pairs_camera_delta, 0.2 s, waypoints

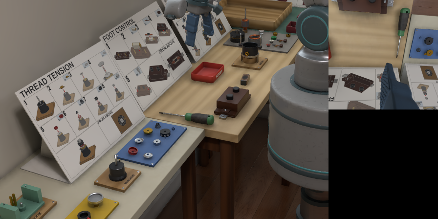R 89 -226 1827, -14 88 45, -63 27 -72, 90. Camera 915, -5 -88 -47

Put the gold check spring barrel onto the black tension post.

position x=-11 y=+22 z=-18 rotation rx=-0.3 ry=+1.9 rz=+4.0
